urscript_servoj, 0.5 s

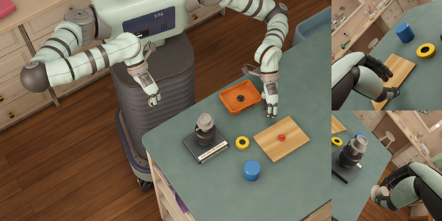R joints 108 63 -73 141 -138 102 -117, 374 -83 231, 0 0 -100, 99 17 0, 13, tips 13 26 104, 19 53 105, 4 51 105. L joints 17 56 -6 125 69 -86 61, 469 288 72, 10 -13 -99, -99 7 -11, 22, tips 12 -22 104, 18 -56 106, 4 -57 105. Torso joints 242. Camera 1239 -251 1565, -51 12 -85, 34 94 -7
servoj([1.8825, 1.1007, -1.2682, 2.4552, -2.4003, 1.7798, -2.0406]) # right
rq_move(213) # right
set_thumb([0.013, 0.026, 0.104]) # right
set_index([0.019, 0.053, 0.105]) # right
set_middle([0.004, 0.051, 0.105]) # right
servoj([0.2918, 0.9750, -0.1091, 2.1867, 1.1963, -1.4938, 1.0717]) # left
rq_move(185) # left
set_thumb([0.012, -0.022, 0.104]) # left
set_index([0.018, -0.056, 0.106]) # left
set_middle([0.004, -0.057, 0.105]) # left
set_torso([0.242])

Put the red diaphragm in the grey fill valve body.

servoj([1.8830, 1.1014, -1.2669, 2.4562, -2.3991, 1.7800, -2.0404]) # right
rq_move(253) # right
set_thumb([0.015, 0.038, 0.100]) # right
set_index([0.017, 0.045, 0.103]) # right
set_middle([0.003, 0.047, 0.104]) # right
servoj([0.5472, 0.8834, -0.2554, 1.9993, 1.1230, -1.8526, 1.4938]) # left
set_thumb([0.013, -0.022, 0.104]) # left
set_middle([0.004, -0.056, 0.105]) # left
